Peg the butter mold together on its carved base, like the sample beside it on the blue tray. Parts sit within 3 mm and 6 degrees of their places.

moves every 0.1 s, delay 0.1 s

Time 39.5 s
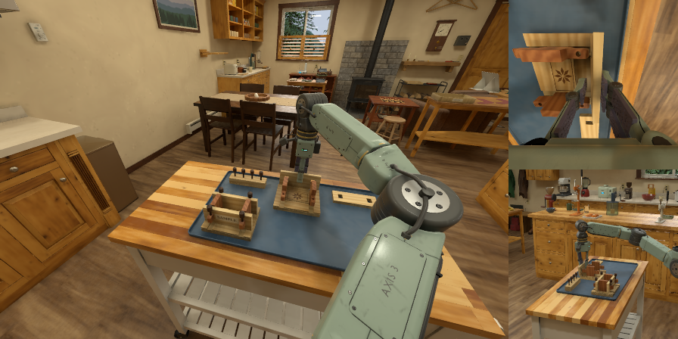C532 R540595389499600495526505597022e563555307

hold
hold
hold
R500500499
R499500497
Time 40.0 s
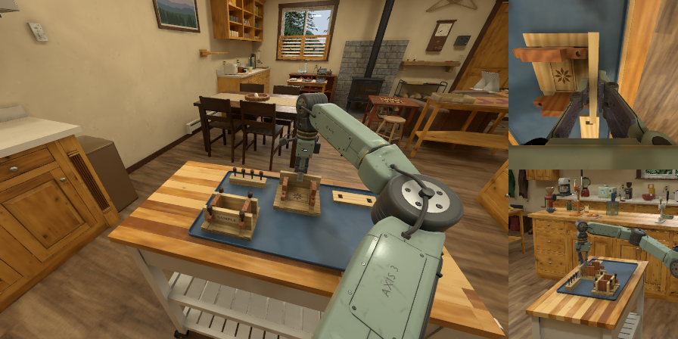C533 R540595389499600495526505597013e563555307

R498500493
R497500489
R496500486
R496499486
R497500489
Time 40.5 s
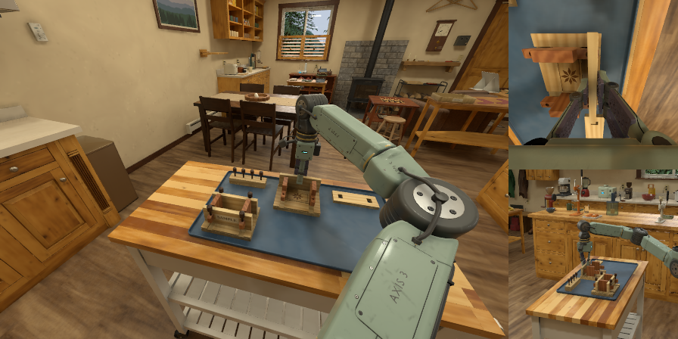C532 R539595384499600496526504597013e567555302

R499500493
R499500497
hold
hold
hold
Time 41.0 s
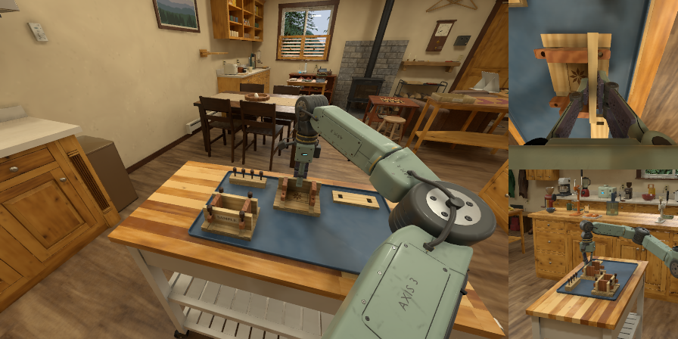C533 R538595382499600496526504597013e568555301

R500500500500500500511
hold
hold
hold
hold
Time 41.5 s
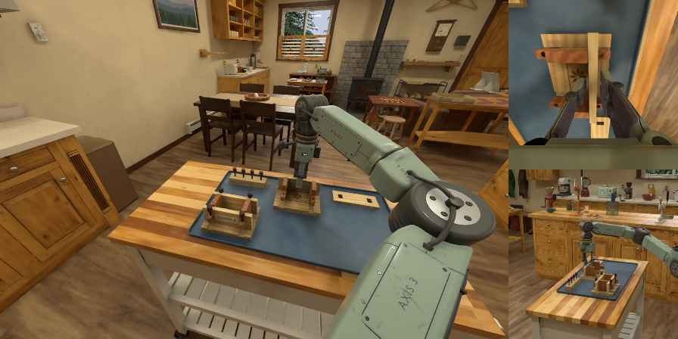C533 R538595382499600496526504597024e568555301

hold
R500498500
R500493500
R502484499
R506475499
R517473498501500500540
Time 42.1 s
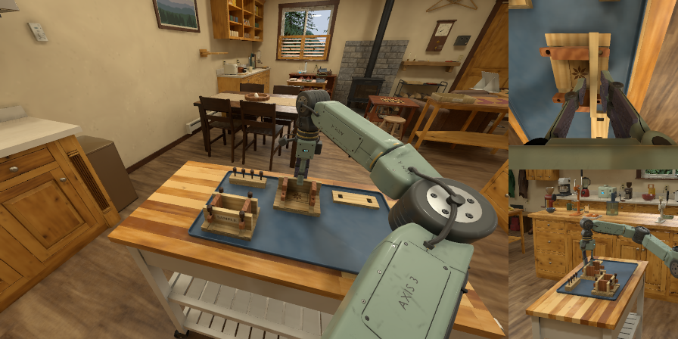C533 R539589381499600496526504597024e566552301

R531481495501500500540
R546490492501500500540
R555497491501500500540
R558504491501500499500
R556513491502500499500
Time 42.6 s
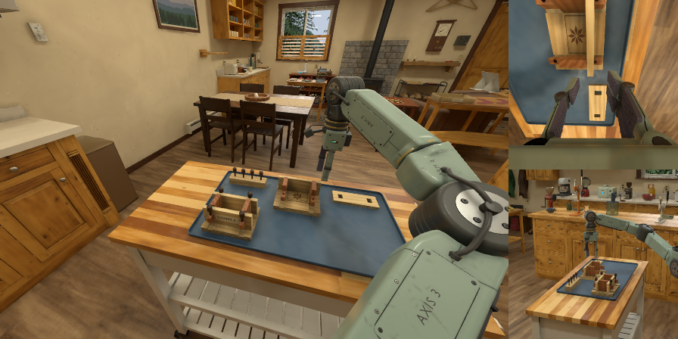C532 R563584377499600498526502597056e572551293

R551521492
R548528492
R539528494501500499500
R526520496
R515511498
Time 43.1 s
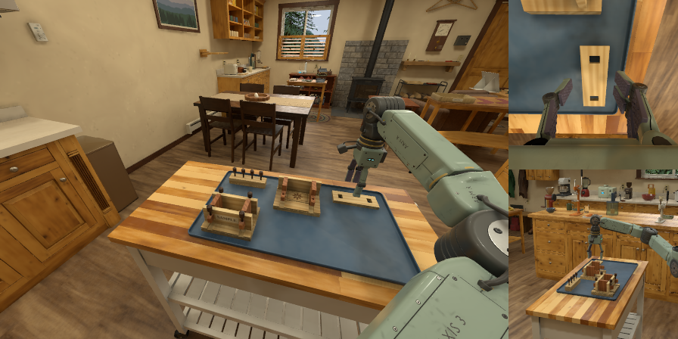C533 R585596373500600500526500597070e578558286

hold
hold
hold
hold
R500503500
R500508500
